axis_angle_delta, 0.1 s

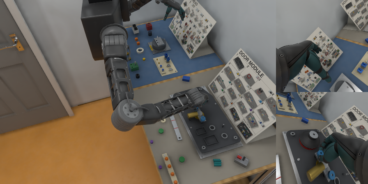R 427 -349 87, 0 0 -100, 69 72 0, 15, tips 15 32 124, 24 63 125, 6 62 124, -10 42 57. L 417 252 254, 0 -1 -100, -98 20 0, 96, tips 15 12 123, 21 -106 124, 4 -106 125, -13 -107 122. Base. Camera 109 -1035 1097, 1 64 -77, 99 -10 -8

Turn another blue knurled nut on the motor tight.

right position: -0.1 0.1 0.0; rotation: 0.03 -0.04 -1.00 15.0; gripper: 0.1; thumb: 0.2 1.3 -0.4; index: -0.2 -0.8 -0.2; middle: 0.0 -0.6 -0.2; ring: 0.0 0.0 0.0
left position: 0.0 0.0 0.0; rotation: 0.95 -0.27 0.14 0.1
base: 0.0 0.0 0.0
